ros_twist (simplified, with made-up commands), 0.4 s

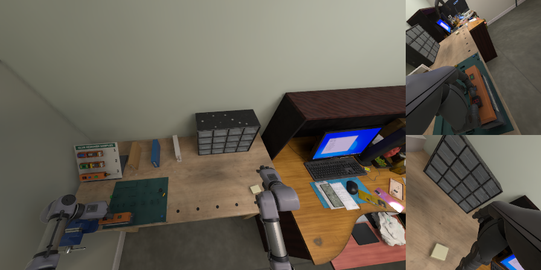R 445 -337 1108, 8 -22 -97, 100 -2 9, 96, tips 15 -12 123, 26 105 124, 5 106 125, -16 106 122, -40 102 103. L 380 494 970, -5 7 -100, -17 98 7, 7, tips 15 -30 109, 22 -59 109, 5 -45 63, -12 -43 56, -28 -40 51. Base. Camera 235 -7 1804, 61 -6 -79, -9 -100 0

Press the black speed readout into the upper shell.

right_twist: {linear: {x: 0.000, y: 0.000, z: 0.000}, angular: {x: 0.00, y: 0.00, z: 0.00}}
right_gripper: {position: 0.096}
right_thumb: {thumb_x: 0.000, thumb_y: 0.000, thumb_z: 0.000}
right_index: {index_x: 0.000, index_y: 0.000, index_z: 0.000}
right_middle: {middle_x: 0.000, middle_y: 0.000, middle_z: 0.000}
right_ring: {ring_x: 0.000, ring_y: 0.000, ring_z: 0.000}
right_little: {little_x: 0.000, little_y: 0.000, little_z: 0.000}
left_twist: {linear: {x: -0.003, y: -0.001, z: -0.005}, angular: {x: 0.00, y: 0.00, z: 0.00}}
left_gripper: {position: 0.000}
left_thumb: {thumb_x: 0.000, thumb_y: 0.000, thumb_z: 0.000}
left_index: {index_x: 0.000, index_y: 0.000, index_z: 0.000}
left_middle: {middle_x: 0.000, middle_y: 0.000, middle_z: 0.000}
left_ring: {ring_x: 0.000, ring_y: 0.000, ring_z: 0.000}
left_little: {little_x: 0.000, little_y: 0.000, little_z: 0.000}
cmd_vel: {linear: {x: 0.000, y: 0.000}, angular: {z: 0.000}}
